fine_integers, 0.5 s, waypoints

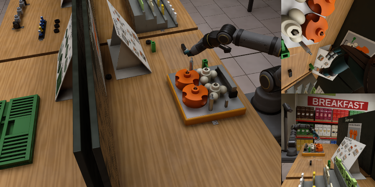R 381 -187 204, -4 -88 -47, 91 17 -38, 39, tips 12 14 105, 17 65 105, 4 65 105. Base. Camera 770 867 949, -9 -74 -67, -98 19 -8
38077,-18663,20430,12754,19356,-11915,3854,1223,1359,10456,1745,6483,10505,372,6464,10502,0,0,0

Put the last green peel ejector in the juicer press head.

36223,-25217,16953,14937,23231,-6121,3878,1221,1368,10457,1738,6444,10498,378,6394,10517,7,25,-1
